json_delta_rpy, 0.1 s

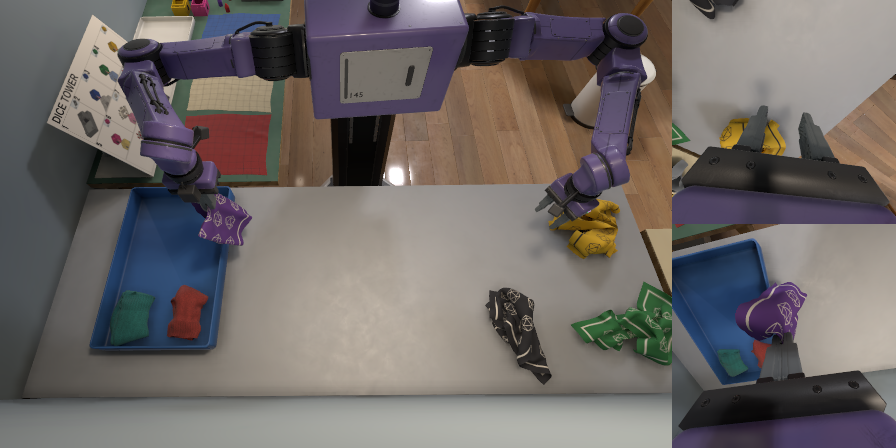R 366 -414 1059, 1 0 -100, 7 100 0, 3. L 408 415 933, 0 0 -100, -92 -38 0, 45. Base. Camera 766 -151 1757, -42 2 -91, 8 100 -1

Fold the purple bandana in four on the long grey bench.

{"right": {"position": {"x": -2.9, "y": -19.6, "z": 1.0}, "grip": 0.02}}
